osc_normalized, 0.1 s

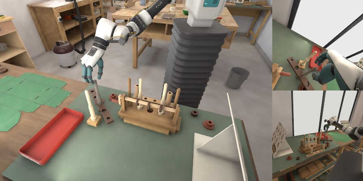R 507 -617 225, 7 -5 -100, 83 -55 9, 31, tips 15 24 124, 24 70 125, 7 69 125, -10 41 66, -22 39 59. Base. Camera 1037 -431 607, -76 0 -65, -1 100 1

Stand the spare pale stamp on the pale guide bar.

[0.100, -0.029, 0.026, 0.006, -0.014, -0.043, 0.36, 0.000, 0.000, 0.000, 0.000, 0.000, 0.000, 0.000, 0.000, 0.000, 0.000, 0.000, 0.000, 0.000, 0.000, 0.000, 0.000, 0.000, 0.000]
